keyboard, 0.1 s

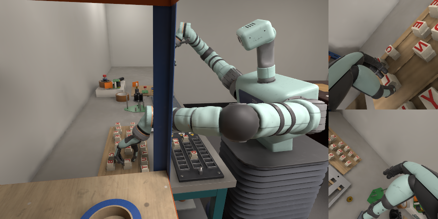R 15 147 1042, 0 100 0, -99 0 -15, 81, tips 13 -10 103, 18 89 104, 3 90 105. L -130 436 571, 0 100 0, 99 0 15, 27, tips 13 -20 104, 18 -60 105, 3 -59 105. Base. Camera 470, 1 37 93, 100 -2 0

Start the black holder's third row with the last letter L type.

L> x6 index 0 1 0 middle 0 1 0
